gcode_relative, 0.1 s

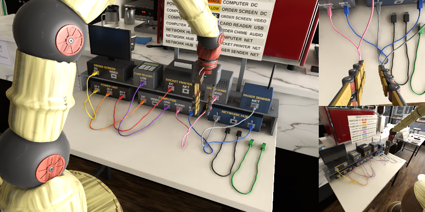R 641 49 175, 7 4 -100, 37 -93 -1, 30. Base. Camera -83 -434 682, 62 60 -51, 71 -70 3

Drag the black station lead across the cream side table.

G91 G1 X-6.3 Y-20.5 Z-2.7 A-0.2 B0.6 C-0.2 S29.9
